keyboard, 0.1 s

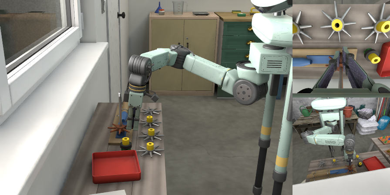R -53 585 1270, -12 99 0, -2 0 -100, 6. Base. Camera 644, 0 35 94, 100 0 0

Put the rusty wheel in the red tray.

> r15 x6
